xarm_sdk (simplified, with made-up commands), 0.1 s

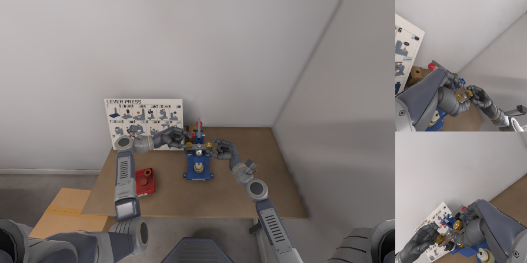R 481 -58 236, 42 90 -13, 90 -43 0, 23, tips 15 20 125, 15 74 126, 6 43 73, -10 41 64, -22 40 57. L 490 46 261, -33 -94 -12, -94 33 0, 22, tips 15 -21 124, 15 -73 125, 7 -44 74, -10 -41 66, -21 -39 60. Base. Head 0 49. Camera 111 0 752, 66 0 -75, 0 -100 0
right.set_servo_cartesian([481.1, -57.7, 235.7, -178.7, -82.8, 63.4])
right.set_gripper_position(204)
right.move_thumb(14.7, 20.5, 124.6)
right.move_index(14.8, 73.5, 125.7)
right.move_middle(6.2, 43.4, 73.3)
right.move_ring(-10.0, 41.3, 63.7)
right.move_little(-21.9, 40.0, 57.5)
left.set_servo_cartesian([489.9, 45.6, 261.3, 178.0, -83.1, -107.5])
left.set_gripper_position(197)
left.move_thumb(15.4, -20.9, 123.7)
left.move_index(15.2, -72.7, 125.1)
left.move_middle(6.7, -43.6, 73.7)
left.move_ring(-9.6, -40.6, 66.1)
left.move_little(-21.4, -39.4, 59.6)
base.move(0.0, 0.0, 0.0)
head.move(0.0, 48.6)

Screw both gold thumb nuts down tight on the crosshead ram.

right.set_servo_cartesian([482.3, -56.8, 235.7, -178.4, -82.8, 69.3])
right.set_gripper_position(201)
right.move_thumb(14.8, 20.6, 124.6)
right.move_index(14.7, 73.2, 125.7)
right.move_middle(6.1, 43.5, 74.5)
right.move_ring(-10.0, 41.4, 64.9)
right.move_little(-21.7, 40.0, 57.7)
left.set_servo_cartesian([490.0, 45.6, 261.3, 178.1, -83.1, -107.6])
left.set_gripper_position(199)
left.move_thumb(14.7, -20.3, 124.5)
left.move_index(15.2, -72.5, 125.1)
left.move_middle(6.6, -43.6, 73.9)
left.move_ring(-9.6, -40.6, 66.2)
left.move_little(-21.3, -39.4, 59.6)
